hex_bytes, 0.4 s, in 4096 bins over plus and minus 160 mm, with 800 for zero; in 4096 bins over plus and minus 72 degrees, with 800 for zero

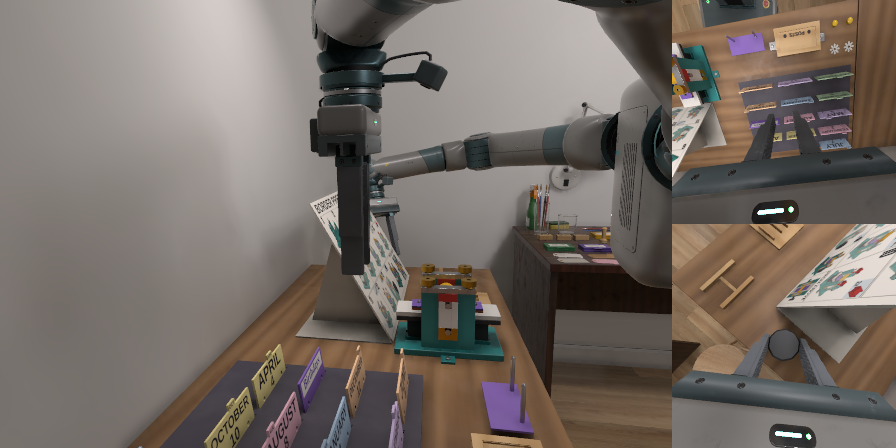R 138 308 1223, 15 90 -42, -94 -1 -35, 54. L 19 125 476, 0 100 1, -22 1 -98, 33. Camera 363, -1 17 98, 100 3 0

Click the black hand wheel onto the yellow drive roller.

95465179B8D569F55AA72800800800800800800BE9
